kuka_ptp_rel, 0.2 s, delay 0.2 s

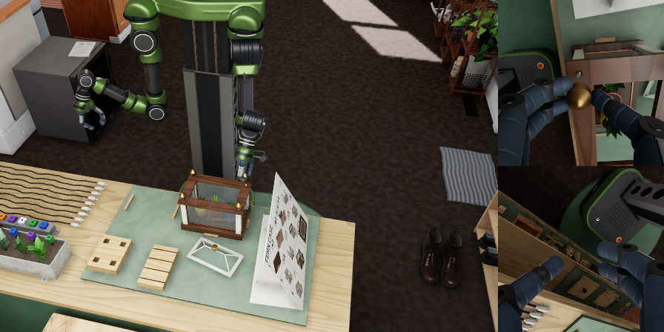R joints 70 -6 135 19 -106 164, 213 -481 969, -8 25 -96, -73 65 23, 34, tips 0 -26 145, 12 25 147, -12 25 146. L joints 18 10 133 18 -106 163, 473 313 1061, 0 0 -100, 99 -17 0, 17, tips 0 17 145, 12 -17 147, -12 -17 147. Torso joints 646. Base. Camera 1686 591 2301, -71 -15 -69, -22 97 1

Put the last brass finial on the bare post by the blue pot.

R: GRIP(34.0)
L: PTP_REL {A1 0.07, A2 0.00, A3 -0.08, A4 0.04, A5 0.07, A6 -0.07}
L: GRIP(1.8)
